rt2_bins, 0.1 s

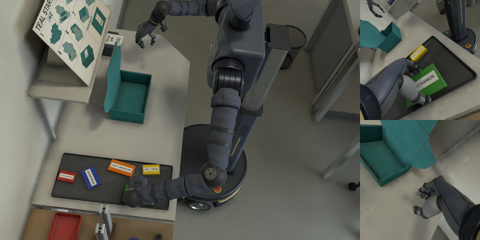R 426 -239 162, -16 -6 -99, 93 34 -17, 30, tips 15 24 124, 21 69 125, 4 69 125, -13 70 122, -27 71 109. L 337 494 23, 0 2 -100, 1 100 2, 72, tips 15 4 124, 21 -83 125, 4 -83 126, -12 -83 121, -28 -83 110. Base. Camera 261 1092 1531, -3 -55 -83, -99 -10 10

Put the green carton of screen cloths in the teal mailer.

0 128 128 128 128 128 128 176 128 128 128 128 128 128 128 128 128 128 128 128 128 128 128 128 128 128 128 128 128 105 128 123 127 128 131 127 128 129 127 128 126 128 128 128 128 128 128 128
